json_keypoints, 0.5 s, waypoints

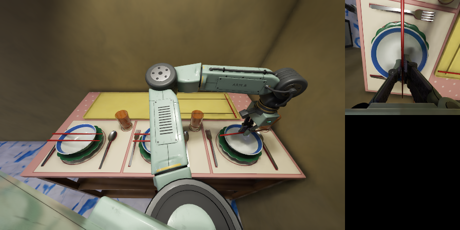R 623 -180 106, 1 0 -100, 88 47 1, 5. Base. Head 20 47. Camera 231 27 534, 64 23 -73, 34 -94 0
{"arm": {"points": [622.1, -180.6, 225.8, 612.6, -186.2, 105.7, 634.3, -174.6, 105.9]}, "base": [0.0, 0.0, 0.000], "head": [0.349, 0.821]}

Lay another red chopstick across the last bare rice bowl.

{"arm": {"points": [595.7, -188.1, 201.2, 586.3, -191.2, 81.2, 605.2, -184.4, 81.3]}, "head": [0.346, 0.821]}
